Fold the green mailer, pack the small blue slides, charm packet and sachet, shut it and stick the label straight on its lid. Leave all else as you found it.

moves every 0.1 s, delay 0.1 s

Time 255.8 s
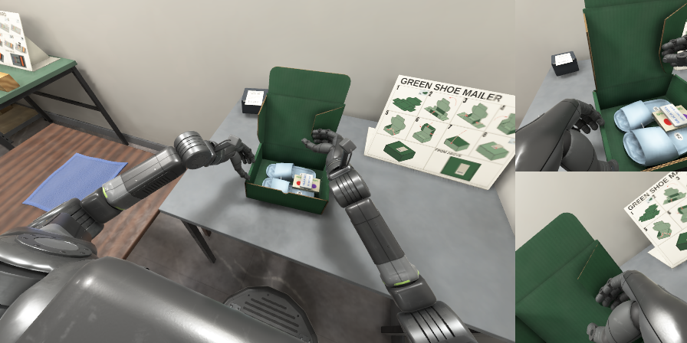C552 R540613368437526573575500566034t515522624i521571625m505572625r487572621l472574609e581625249 L491633356549587489483497401056t516489624i521418626m504417626r488417622l473415609e399606294 E520551

R519497475i501501500e523499475
R523495479e523496478 Lt487497499
R525495483i501502500m500499500e524494480
R528495488i500501500e525491483 L499517499i499496500
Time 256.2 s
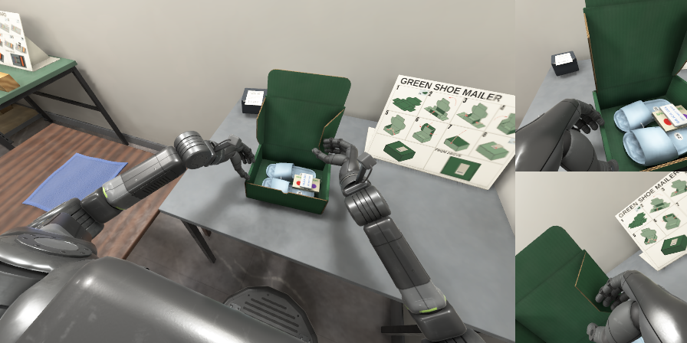C552 R547611357437526573575500566034t515522624i521571625m504572625r487572621l472574609e590625239 L491633356549587489484496401056t516489624i521418626m504417626r488417622l473415609e399606295 E520551

R528497493e524489487
R519498498e516492492 Lt487497498
hold
Li499496500
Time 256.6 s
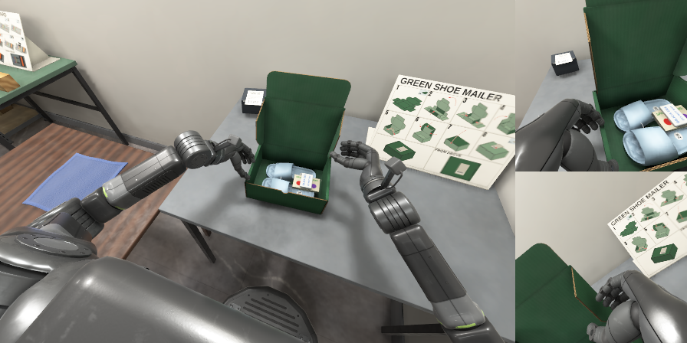C552 R557609353437526573575500566034t515522624i521572625m504571625r487572621l472574609e598621234 L491633356549587489484496401056t516489624i521418625m504417626r488417622l473415609e399606295 E520551

hold
hold
hold
Lt486496499i499496500
hold
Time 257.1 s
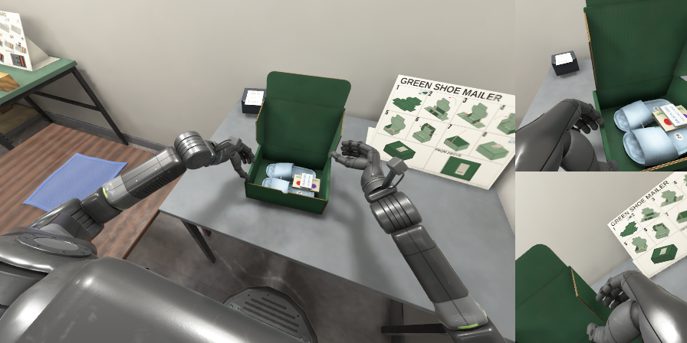C552 R557609353437526573575500566034t515522624i521572625m504571625r487572621l472574609e599621234 L491633356549587489484496401057t516489624i521417625m504417626r488417622l473415609e399606295 E520551

hold
hold
R508490498502501492500t500502500i500497500m500498500r500498500l500498500
R516480494504502485500t500503500i500499500m500499500 Lt486497499
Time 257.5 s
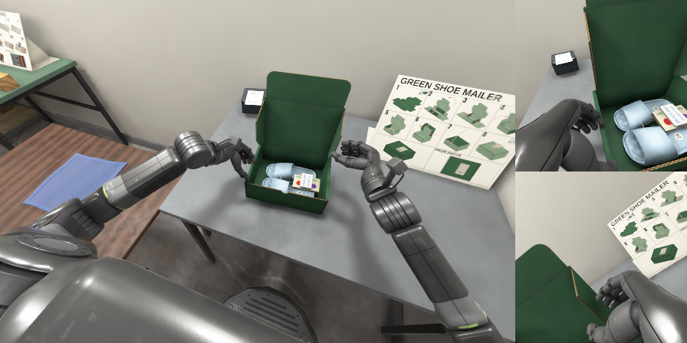C552 R557609353437526573575500566034t515522624i521572625m504571625r487572621l472574609e599621234 L491633356549587489484496401056t515489624i521417625m504417626r488417622l473415609e399606295 E520551

R522474492506502481500t500501500i500499500m500499500 Li500496501
R520474492506501481500t500501500i500499500r500499500l500499500
R515474495504500481500t500505499i500497500m500498500e524479499
R508475500502498481500t500501500i499500500m500500501 Lt485497499
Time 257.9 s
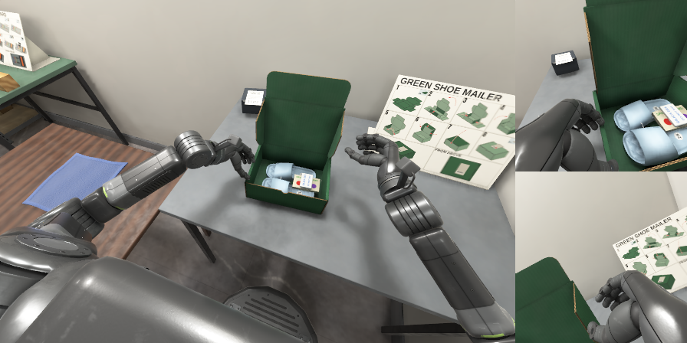C552 R565600350446535576574477563031t516524624i521570625m504570625r487570621l472572609e605616231 L491633356549587489484496401056t516489624i521417625m504417626r488417622l473415609e399606295 E520551

R501477506500496480500t500505499i500498500m500499500
R496479509498495480500t499498501i500501500
R493479510497495481500 Li499497500
R492478510498494481500 Lt486497498
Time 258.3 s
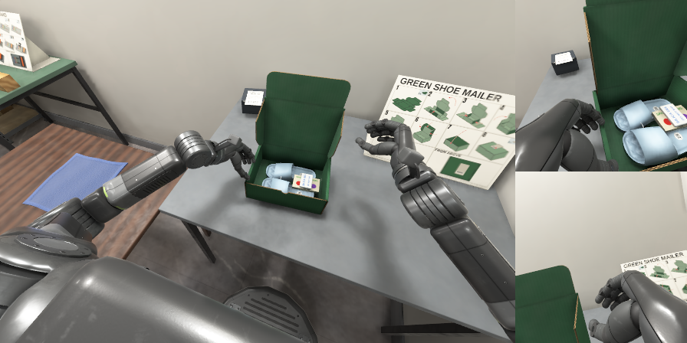C552 R567592350453546575564459565026t516528624i521569625m504569625r487570621l472572609e614606237 L491634357549587488484496401056t515489625i521417626m504417626r488417622l473415609e399606295 E520551

R493478510498494481500
R494479510497494481500i500499500
R493479510497494481500
R492479510498495481500e508469521
